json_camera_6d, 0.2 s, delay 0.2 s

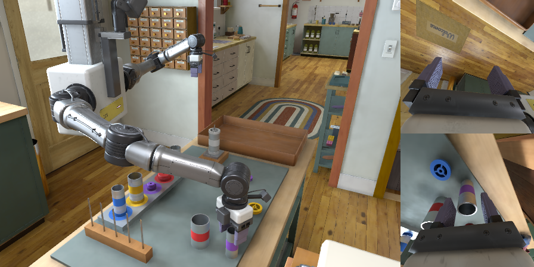R 91 278 860, -1 92 40, 58 33 -75, 53. L -21 -341 1720, 0 92 40, -21 39 -90, 94. Base. Camera 1513, 0 -92 -40
{"right": {"position": [0.091, 0.278, 0.860], "rotation": [0.817, -0.227, 0.530, 0.577, 0.330, -0.747], "gripper": 0.053}, "left": {"position": [-0.021, -0.341, 1.720], "rotation": [0.977, 0.090, -0.194, -0.214, 0.391, -0.895], "gripper": 0.094}, "base": [0.000, 0.000, 0.000]}

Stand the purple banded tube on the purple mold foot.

{"right": {"position": [0.092, 0.283, 0.863], "rotation": [0.816, -0.228, 0.531, 0.578, 0.330, -0.747], "gripper": 0.029}, "left": {"position": [-0.021, -0.341, 1.720], "rotation": [0.977, 0.090, -0.194, -0.214, 0.391, -0.895], "gripper": 0.094}, "base": [0.000, 0.000, 0.000]}
